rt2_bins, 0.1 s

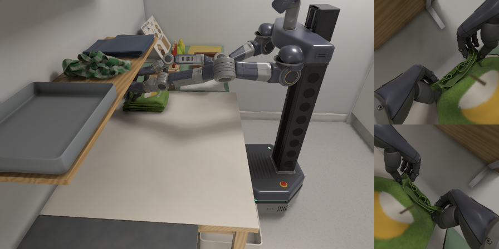R 832 -9 872, 45 15 -88, 83 29 47, 4, tips 16 39 123, 20 58 125, 4 57 125, -12 52 122, -27 54 109. L 839 130 873, 46 -14 -88, -84 25 -48, 4, tips 16 -40 123, 21 -59 125, 4 -59 124, -12 -55 122, -28 -57 109. Base. Camera 507 1278 1505, 3 -82 -57, -100 -2 -2

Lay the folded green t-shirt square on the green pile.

0 128 128 128 127 130 127 255 128 128 128 128 128 128 128 128 128 128 128 128 128 128 128 129 128 128 128 129 128 255 128 128 128 128 128 128 128 128 128 128 128 128 128 128 128 128 128 128
